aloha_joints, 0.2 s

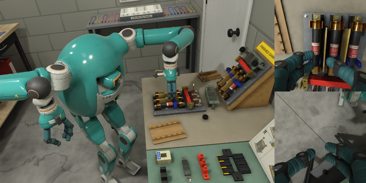R joints 105 121 -65 126 116 -95 -60, 330 -406 173, 0 0 -100, -5 100 0, 17, tips 0 -17 145, 12 16 146, -12 16 147. L joints 99 63 -57 118 95 -95 30, 441 129 90, 5 -7 -100, -68 73 -8, 21, tips 0 19 145, 12 -18 147, -12 -18 147. Torso joints 409. Base. Camera 964 -596 772, -59 56 -59, 74 66 -11
[1.723, 1.106, -0.988, 2.067, 1.650, -1.658, 0.532, 0.16, 0.000, 0.019, 0.145, 0.012, -0.018, 0.147, -0.012, -0.018, 0.147, 1.837, 2.112, -1.140, 2.190, 2.019, -1.661, -1.055, 0.13, 0.000, -0.017, 0.145, 0.012, 0.016, 0.146, -0.012, 0.016, 0.147, 0.409, 0.000, 0.000, 0.000]

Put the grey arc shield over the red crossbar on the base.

[1.702, 1.132, -0.964, 1.941, 1.617, -1.623, 0.373, 0.20, 0.000, 0.021, 0.145, 0.012, -0.021, 0.147, -0.012, -0.020, 0.147, 1.837, 2.111, -1.140, 2.190, 2.019, -1.661, -1.055, 0.13, 0.000, -0.017, 0.145, 0.012, 0.016, 0.146, -0.012, 0.016, 0.147, 0.409, 0.000, 0.000, 0.000]
